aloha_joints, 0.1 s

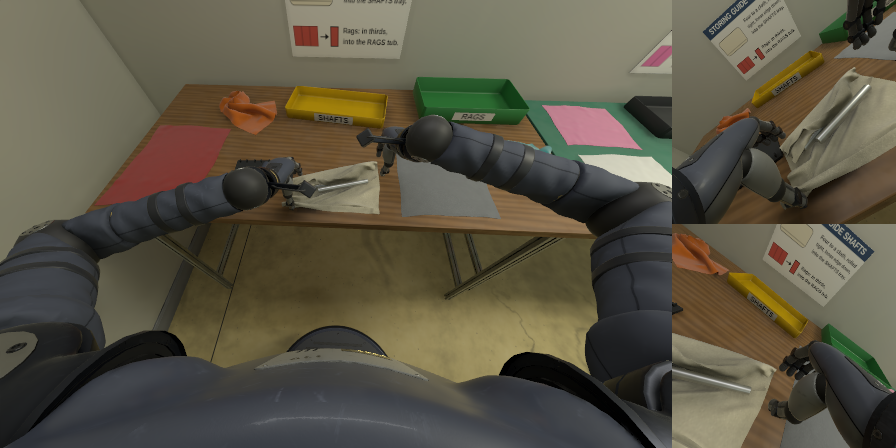R joints 73 40 -78 113 36 -75 73, 577 -96 935, 16 10 -98, 99 5 16, 45, tips 15 17 125, 21 77 126, 4 77 126, -13 77 122, -28 80 109. L joints 52 49 -68 128 19 -76 72, 514 136 891, 24 -8 -97, -97 5 -24, 89, tips 16 6 124, 21 -96 126, 4 -100 125, -13 -100 122, -28 -101 104. Torso joints 655. Base. Head 3 58. Camera 119 4 1352, 53 3 -85, 5 -100 0
[0.901, 0.849, -1.182, 2.228, 0.336, -1.334, 1.261, 0.93, 0.016, 0.006, 0.124, 0.021, -0.096, 0.126, 0.004, -0.100, 0.125, -0.013, -0.100, 0.122, -0.028, -0.101, 0.104, 1.272, 0.690, -1.359, 1.967, 0.633, -1.309, 1.278, 0.47, 0.015, 0.017, 0.125, 0.021, 0.077, 0.126, 0.004, 0.077, 0.126, -0.013, 0.077, 0.122, -0.028, 0.080, 0.109, 0.655, 0.000, 0.000, 0.000, 0.052, 1.013]

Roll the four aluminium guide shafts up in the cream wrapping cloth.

[0.910, 0.826, -1.184, 2.209, 0.423, -1.384, 1.239, 0.72, 0.015, -0.006, 0.124, 0.021, -0.085, 0.125, 0.004, -0.089, 0.125, -0.013, -0.090, 0.122, -0.028, -0.093, 0.108, 1.271, 0.690, -1.359, 1.966, 0.633, -1.309, 1.278, 0.47, 0.015, 0.017, 0.125, 0.021, 0.077, 0.126, 0.004, 0.076, 0.125, -0.013, 0.077, 0.122, -0.028, 0.080, 0.109, 0.655, 0.000, 0.000, 0.000, 0.052, 1.013]
